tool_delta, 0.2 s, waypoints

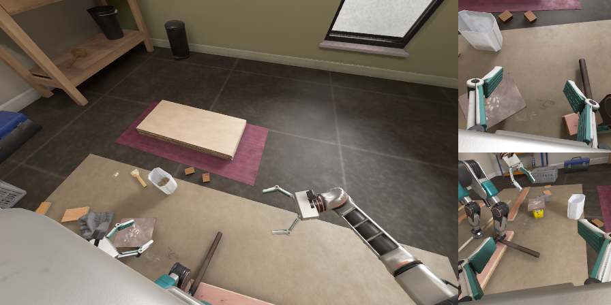R 152 647 149, -96 29 -7, -9 -4 100, 144. L -371 712 76, 34 79 51, 80 4 -60, 114. Head 23 56. Camera 1036, 0 83 56, 100 0 0

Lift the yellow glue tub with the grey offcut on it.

R500500500 L437491519512499483500 E500500
